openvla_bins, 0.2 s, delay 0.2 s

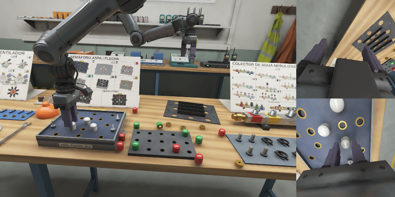R -297 87 619, -4 92 38, -5 38 -92, 31. L 249 -273 1030, -4 92 38, 30 37 -88, 94. Base. Camera 399, 4 -92 -38

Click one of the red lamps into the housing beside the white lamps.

161 127 115 127 133 130 112 128 128 128 128 128 128 255 128 128 128
